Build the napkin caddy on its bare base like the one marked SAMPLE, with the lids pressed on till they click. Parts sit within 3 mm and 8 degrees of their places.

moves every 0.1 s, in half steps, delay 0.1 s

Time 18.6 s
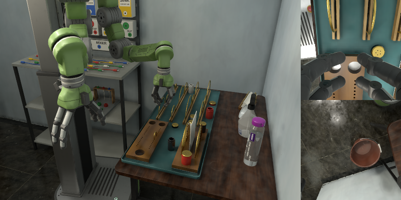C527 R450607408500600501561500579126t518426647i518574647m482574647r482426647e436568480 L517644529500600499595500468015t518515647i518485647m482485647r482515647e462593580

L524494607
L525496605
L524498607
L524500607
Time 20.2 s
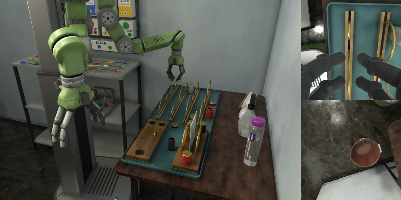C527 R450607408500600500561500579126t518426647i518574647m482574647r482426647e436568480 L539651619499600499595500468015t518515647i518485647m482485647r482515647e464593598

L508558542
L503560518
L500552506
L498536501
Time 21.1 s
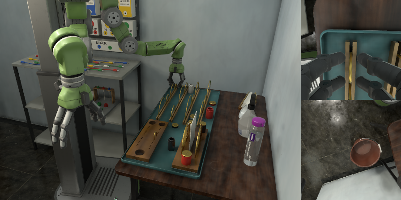C527 R450607408500600500561500579126t518426647i518574647m482574647r482426647e436568480 L541666627500600500595500468015t518515647i518485647m482485647r482515647e469593602

hold
Lt500495500i500506500m500505500r500495500
Lt500495500i500506500m500505500r500494500
Lt500495500i500506500m500505500r500494500
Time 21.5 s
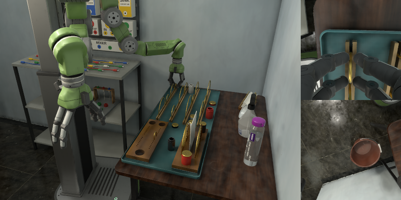C527 R450607408500600500561500579126t518426647i518574647m482574647r482426647e436568480 L541666627500600500595500468004t518510647i518491647m482490647r482510647e469593602

Lt500495500m500505500r500494500
L498488501t500498498i500505497m500503498r500497498
L498468501t500497498i500507496m500505497r500495497
L500444500r500496497
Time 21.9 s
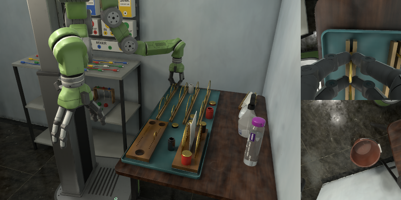C527 R450607408500600500561500579126t518426647i518574647m482574647r482426647e436568480 L541664627500600500595500468000t518508647i518493647m482492647r482507647e469593602

L499420498i500505498e498500499
L493414481i500505498e493500494
L484420456t500496498e485500487
L476434432
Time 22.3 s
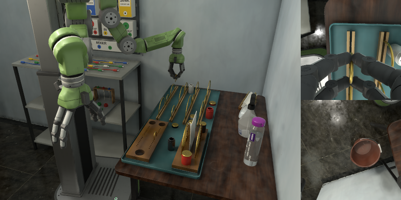C527 R450607408500600500561500579126t518426647i518574647m482574647r482426647e436568480 L540648624500600500595500468000t518508647i518494647m482493646r482507646e467593601

L471452416
R498500499 L467466407
L466476402
L465484400
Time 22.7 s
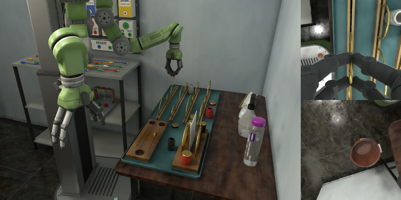C527 R450607408500600500561500579126t518426647i518574647m482574647r482426647e436568480 L534638606500600501595500468000t518508646i518494647m482493646r482507646e460593596

L464490402
L464494402
L465496400
L465500400
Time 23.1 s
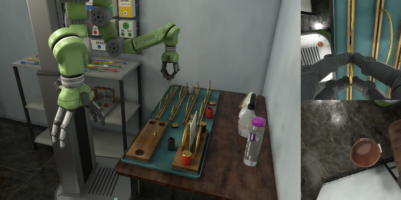C527 R450607408500600500561500579126t518426647i518574647m482574647r482426647e436568480 L527635584500600501595500468000t518508646i518494647m482493646r482507646e454593593

L464502402
L465506400
L465508400
L465508400
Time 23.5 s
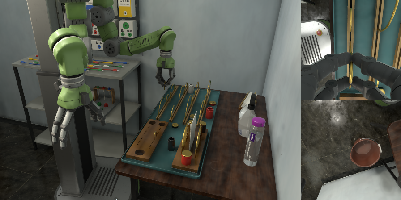C527 R450607408500600500561500579126t518426647i518574647m482574647r482426647e436568480 L520636562500600501595500468000t518508646i518494647m482493646r482507646e452594592

L464510402
L465512400
L465514400
L464516402
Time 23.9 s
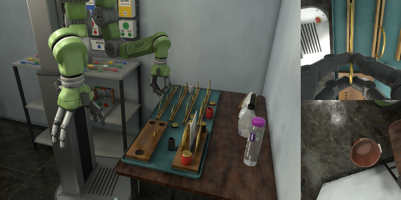C527 R450607408500600500561500579126t518426647i518574647m482574647r482426647e436568480 L512639540500600501595500468000t518508646i518494647m482493646r482507646e455594589

L464518402
L464520404
L464522404
L466526404
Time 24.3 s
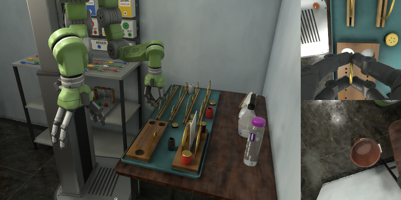C527 R450607408500600500561500579126t518426647i518574647m482574647r482426647e436568480 L505643519500600501595500468000t518508646i518494647m482493646r482507646e459594580

L466530404
L467536409
L469544416
L474546432
